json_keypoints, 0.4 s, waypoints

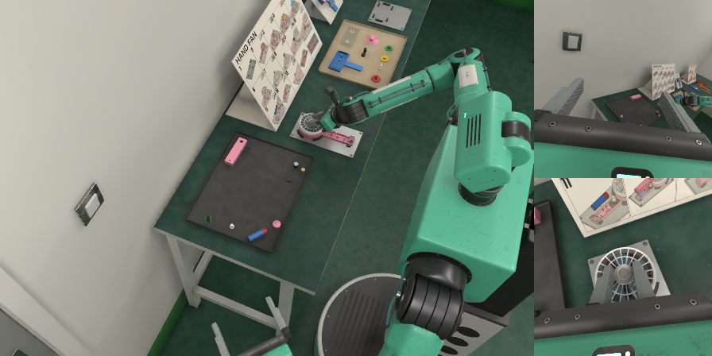R 541 -452 61, 69 -13 -71, -18 -98 0, 28. L 415 419 476, 73 -68 -7, -67 -73 13, 110. Base. Camera 251 718 1526, 20 -50 -84, -92 -38 1
{"right": {"points": [457.7, -436.4, 146.0, 545.4, -427.8, 61.0, 536.8, -475.2, 61.0]}, "left": {"points": [328.0, 500.7, 483.9, 371.2, 371.3, 483.8, 458.9, 465.8, 467.5]}, "base": [0.0, 0.0, 0.000]}

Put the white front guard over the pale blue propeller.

{"right": {"points": [459.1, -436.9, 143.3, 543.1, -441.5, 57.1, 539.5, -461.1, 56.9]}, "left": {"points": [330.2, 499.8, 483.7, 373.4, 370.3, 483.4, 461.1, 464.9, 467.1]}}
